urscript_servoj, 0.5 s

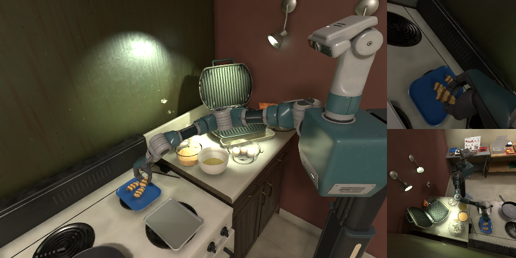R joints 75 27 -79 70 44 -70 62, 724 -123 75, 0 0 -100, 97 -26 0, 21, tips 15 28 125, 24 64 126, 6 64 125, -10 41 63, -21 40 57. Torso joints 768. Base. Camera 394 557 714, 11 -87 -49, -99 -9 -7
servoj([1.3148, 0.4781, -1.3837, 1.2163, 0.7701, -1.2166, 1.0865])
rq_move(200)
set_thumb([0.015, 0.028, 0.125])
set_index([0.024, 0.064, 0.126])
set_middle([0.006, 0.064, 0.125])
set_ring([-0.010, 0.041, 0.063])
set_little([-0.021, 0.040, 0.057])
set_torso([0.768])
set_base([0.000, 0.000, 0.0000])

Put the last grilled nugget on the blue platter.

servoj([1.2457, 0.3943, -1.3928, 1.0663, 0.7228, -1.0870, 1.0539])
rq_move(239)
set_thumb([0.015, 0.034, 0.124])
set_index([0.023, 0.062, 0.125])
set_middle([0.006, 0.062, 0.125])
set_ring([-0.010, 0.041, 0.062])
set_little([-0.021, 0.040, 0.056])
set_base([0.000, 0.000, -0.0004])
